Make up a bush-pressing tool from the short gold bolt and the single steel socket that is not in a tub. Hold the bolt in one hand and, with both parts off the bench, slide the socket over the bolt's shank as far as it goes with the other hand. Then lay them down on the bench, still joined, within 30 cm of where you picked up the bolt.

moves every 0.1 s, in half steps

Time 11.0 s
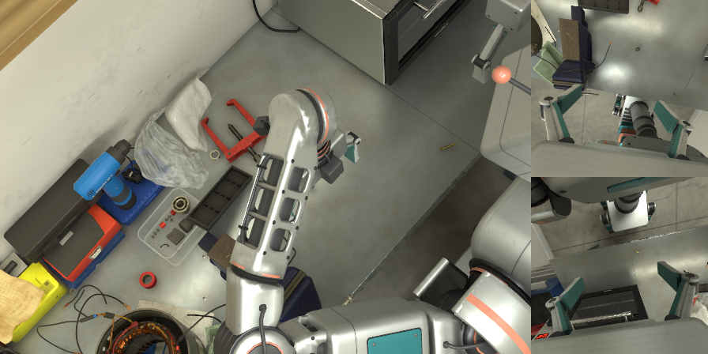C564 R558769424501600499431500428144e616729480 L474781369500600500569500572144e450749296

R500500500500500500460 L500500500500500500460
R495504498500496500460 L498502505500500500460
R484512493500488500460 L494508513500500500460
R466530486500474500460 L489518530e500494517
R446550479500460500460 L479532549500500500460e497496529
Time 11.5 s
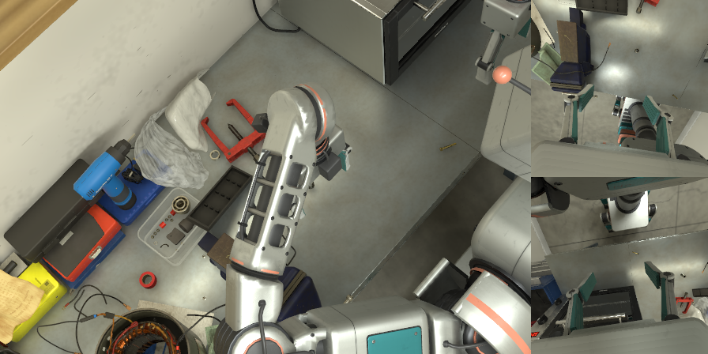C564 R555771423501600499437500422098e613729480 L473783372500600500569500572098e450749297

R430572472500450500460 L475546566500500500460
R423590469500444500460 L471560577500500500460
R422604467500440500460 L469572577500500500460
R427614469501440502470 L470582575
R437622472499440503500 L474588569
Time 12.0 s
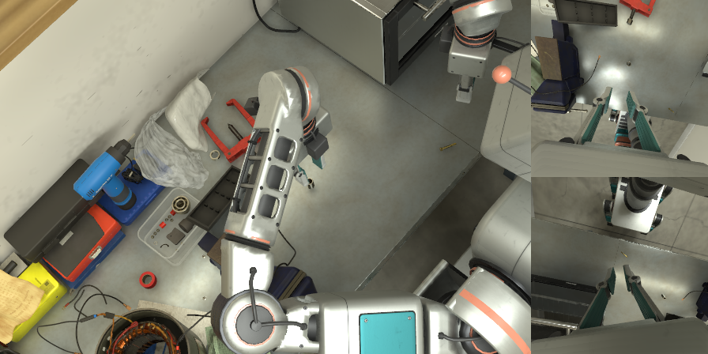C564 R541788417501600500468500405019e596736479 L468794386500600499569501572034e447752308

R447628476499440503500 L477594561503500501500
R456632481499440503500 L481600553
R464636485501440502500 L483606544
R471634488501440502500 L487606533
R481632490500442500500 L491606525
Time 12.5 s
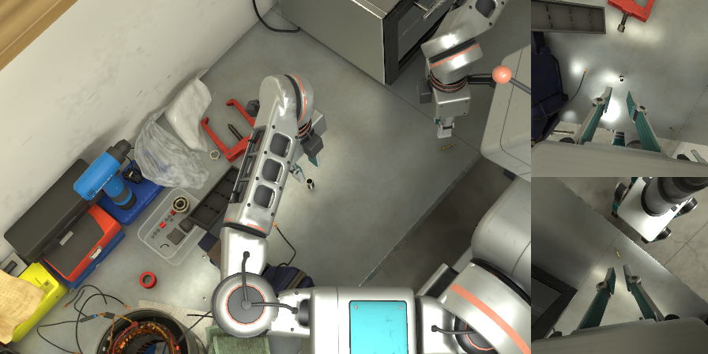C564 R532815414501600500509500400019e583749480 L464814396500600499569500572034e444763316

R487620494500450500500 L494596517
R492604497500462500500 L496584510
R497578497499474503500 L498564505
R499554498 L500546500
R500532500 L500526500
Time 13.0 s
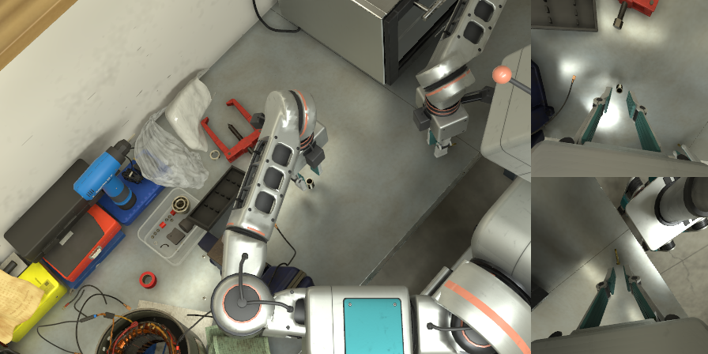C564 R530835413500600500535500406019e577759481 L463830398500600500569500572034e442771317

R500516500 L500514500
R500508500500500500500
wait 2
R500500500
L500502500
R499506498 L498512501
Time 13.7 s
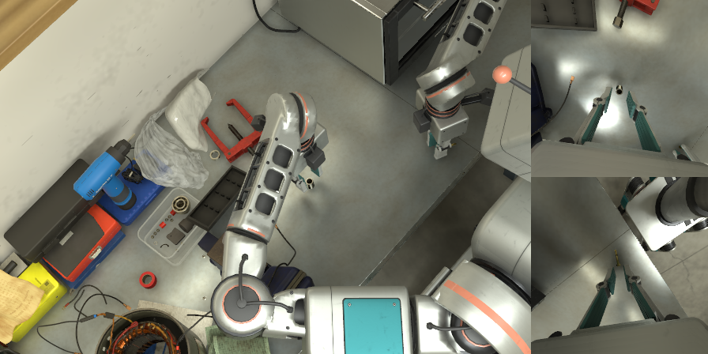C564 R530837413500600500536500407019e577761482 L463832398500600500569500572034e441772317

R499514498500502500500 L498522501
R500520500 L498530501
R500520500 L500530500
R500516500 L500524500
R500512500 L500516500
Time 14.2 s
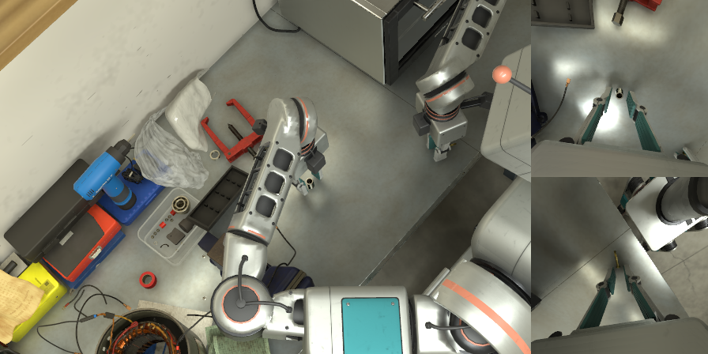C564 R530840413500600500535500406019e576762482 L463837399500600500569500572034e441775317

L500510500
hold
hold
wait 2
R498502501
R498500501500500500481 L498500501500500500466
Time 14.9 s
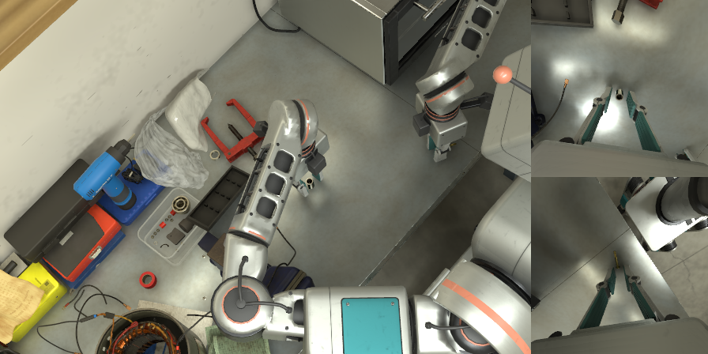C564 R530841413500600500535500406019e576763482 L463838399500600500569500572034e441776317

hold
hold
hold
hold
hold
R500498500 L500498500
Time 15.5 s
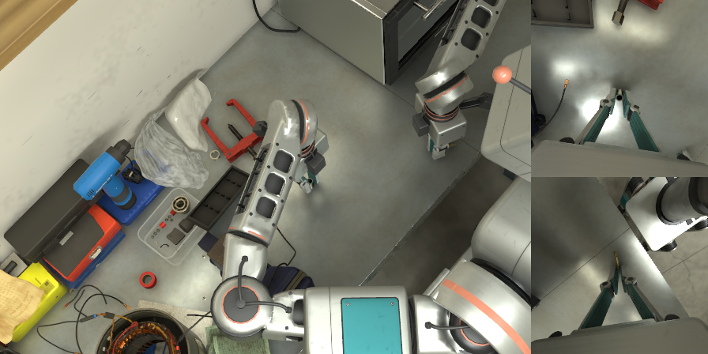C564 R529841413500600500535500406007e576763482 L462838399500600500569500572015e441775317

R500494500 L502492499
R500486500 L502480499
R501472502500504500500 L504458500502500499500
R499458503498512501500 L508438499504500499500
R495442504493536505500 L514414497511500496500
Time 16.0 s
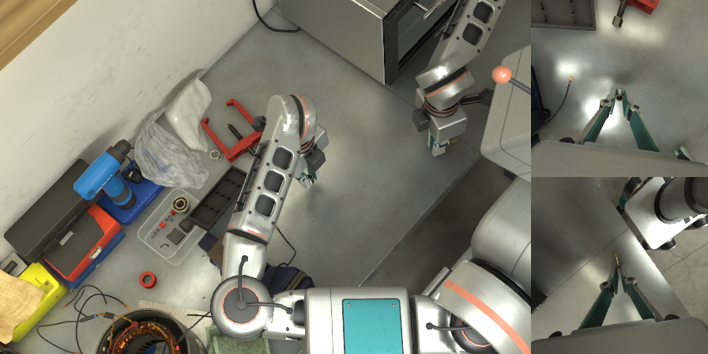C564 R529836413500600499531499405007e577761482 L463831399500600501569499572015e441773317

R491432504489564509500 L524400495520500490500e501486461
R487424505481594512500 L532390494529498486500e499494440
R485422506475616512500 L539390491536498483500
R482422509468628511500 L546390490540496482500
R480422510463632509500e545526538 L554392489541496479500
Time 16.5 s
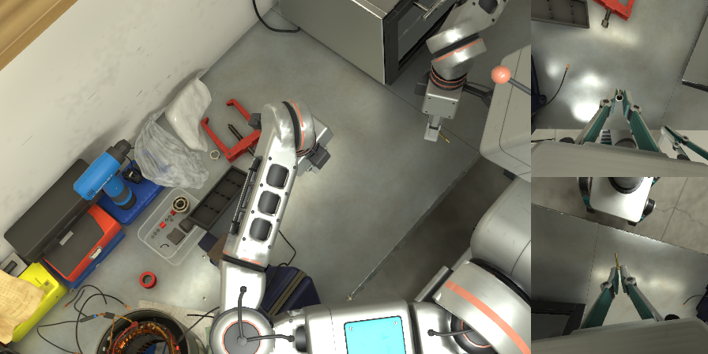C564 R527822414489599490471487405006e585760487 L469812397508597521567479571015e441771306

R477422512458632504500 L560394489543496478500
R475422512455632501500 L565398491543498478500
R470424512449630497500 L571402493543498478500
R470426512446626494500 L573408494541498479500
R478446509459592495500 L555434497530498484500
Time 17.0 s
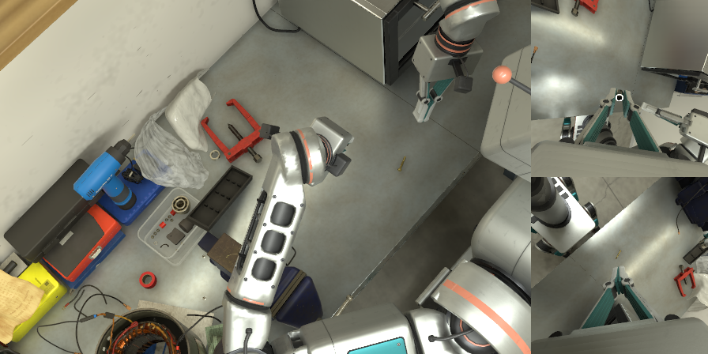C564 R521805417471593476408466481000e593765493 L484789395522583551560448561015e442774294

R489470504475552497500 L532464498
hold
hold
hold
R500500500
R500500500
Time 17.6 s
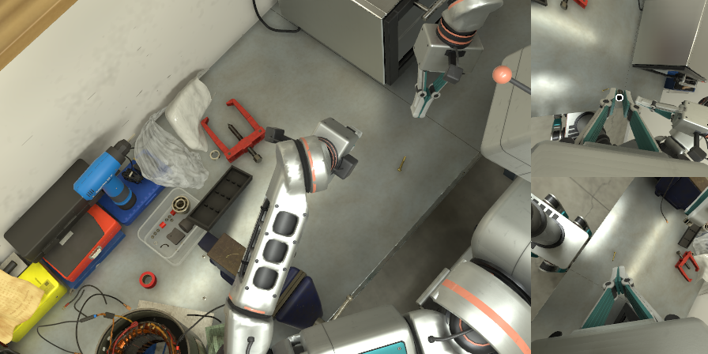C564 R520803417468591474406466497000e594767495 L487786395524580555558443558015e442775291

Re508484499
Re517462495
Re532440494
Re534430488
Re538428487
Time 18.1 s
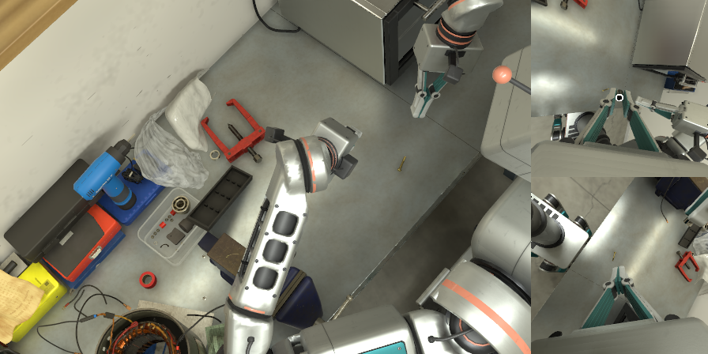C564 R520803417468591474406466497000e598759494 L487787395524580555558443558015e442775291

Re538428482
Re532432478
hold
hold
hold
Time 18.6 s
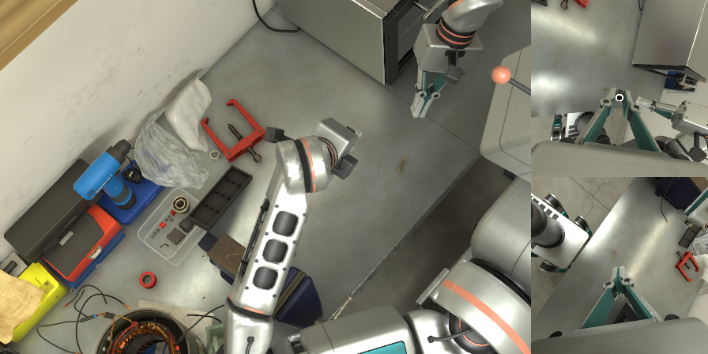C564 R520802417468591474406466497000e603748490 L487786395524580555558443558015e442775292

hold
hold
R499500498498512494519e500488494 L497486476520498490500
R499500496494526490500 L492474454537498481500
R494500491488552481500 L488466434550498475500
R493498488482578473500 L488464434549498476500
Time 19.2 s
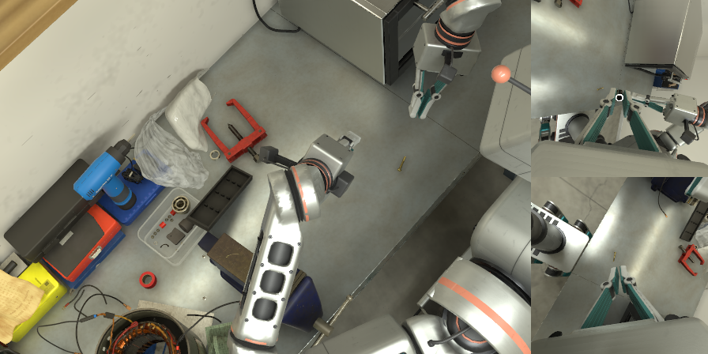C564 R520802416469592475405471510016e603746489 L486783390530569566552430549015e446782277

R490500487478600466500 L493474455533498485500
R487502484474614463500
R483504479474624463500
R481508473476628462500e456462449
R478512468479630463500 L500500500502500499500
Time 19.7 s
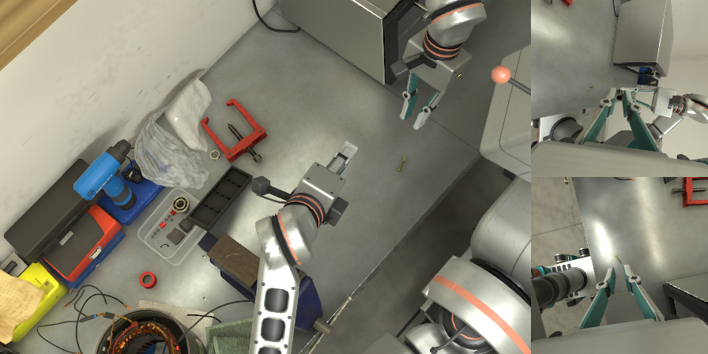C564 R517803413476595480437500577019e595741482 L485780384533556576547421538015e453786262

R476516467481630464500
R475528465483632468500
R476536467485632469500
R477546470489634472500 L500500500
R481552473490634474500
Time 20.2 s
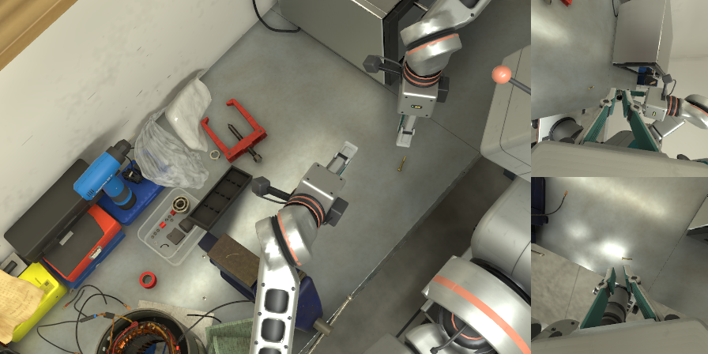C564 R512809406485598487525516595019e584736471 L485780384533556576547420538015e453786262

R484558476492634475500
R486560482494636479500e456496451
R490562485496636480500e458496450
R491562489499636481500e461498451
R494564491501632482500
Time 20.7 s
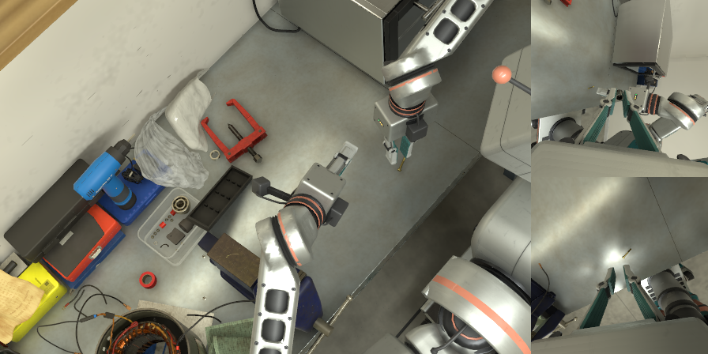C564 R509821402493600494594508534019e575735461 L485780384533556576547420538015e453786262

R495566493503626486500
R496562495504608490500
R499558496503588492500e470518480
R499550498502562495500e473530498
R500544500501538497500e478530505
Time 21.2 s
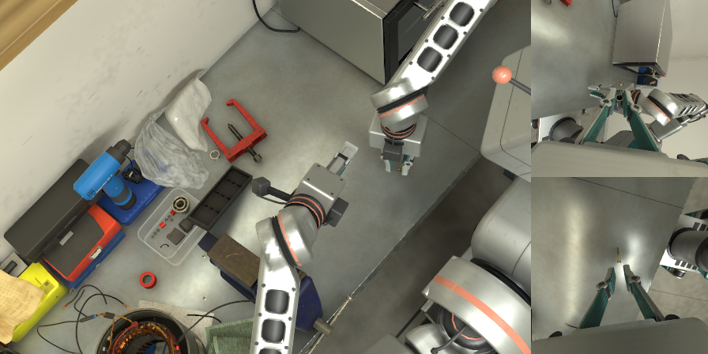C564 R509833401500600499593500464019e568738454 L485780384533556576547420538015e453786262

R500532500502520499500e483526505
R500520500
hold
R500506500
hold
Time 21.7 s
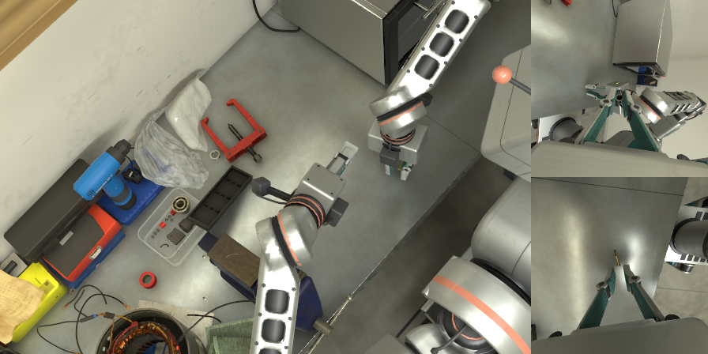C564 R509837401500600500590500456019e565741455 L485780384533556576547420538015e453786262

hold
hold
R500506500
R499510498500498500500e494514507
R501514497e493518509
R502516499
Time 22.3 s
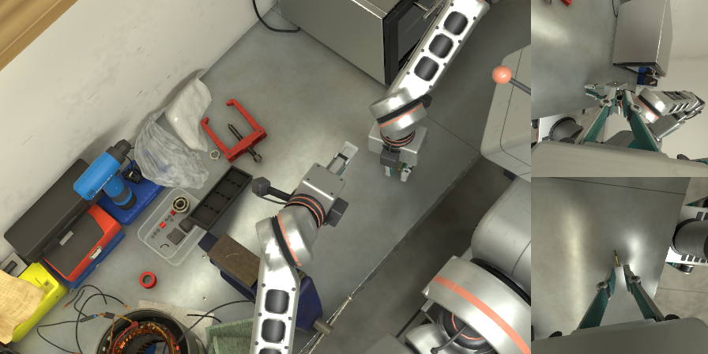C564 R509839401500600500590500456019e565743456 L485780384533556576547420538015e453786262

R500514500
R500510500e496516512
hold
hold
hold
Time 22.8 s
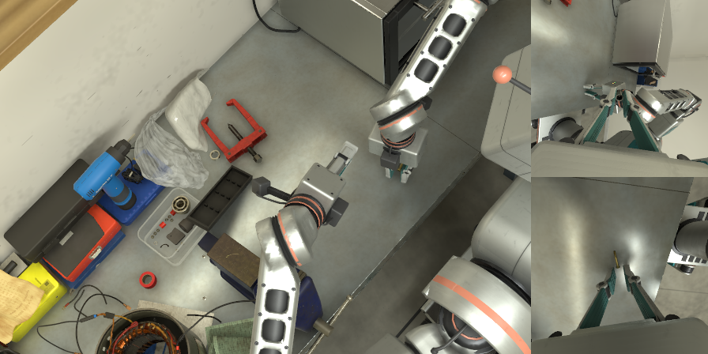C564 R509841401500600500590500457019e564745457 L485780384533556576547420538015e453786262

hold
hold
R499500503500500500481
hold
hold
hold
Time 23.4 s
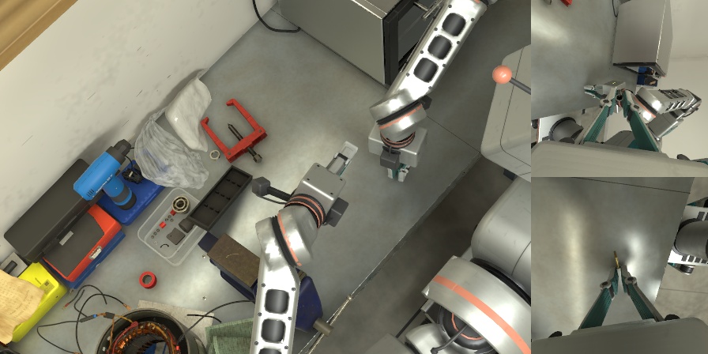C564 R509841401500600500590500457007e564746458 L485780384533556576547420538015e453786262

R500498500
R500494500
R500486500
R501472502500496500500
R501456504499490503500
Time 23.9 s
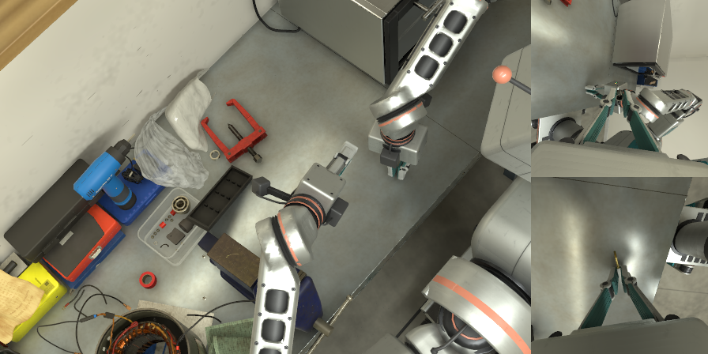C564 R509838401500600500590500457007e564745458 L485780384533556576547420538015e453786262

R503442507496466506500
R507432512492438512500
R509426516490408519500 L500500500
R508422520491388525500
R510422524496378532500
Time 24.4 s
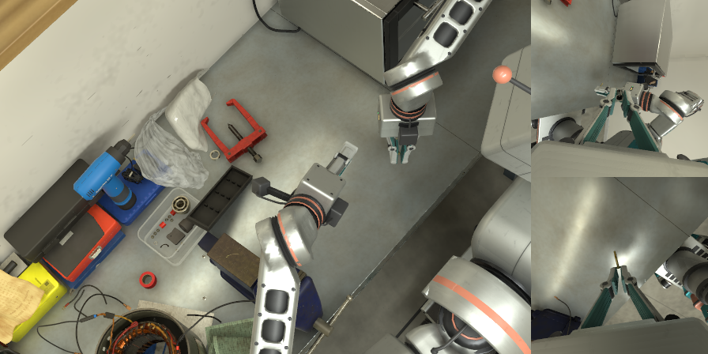C564 R510824404490599492599511509007e574741466 L485780384533556576547420538015e453786262

R511424528499374535500
R512426530503372540500 L507500506
R513426532506372543500 L515500516
R512426534512374547500 L526500528
R512426534517376552500 L537500539
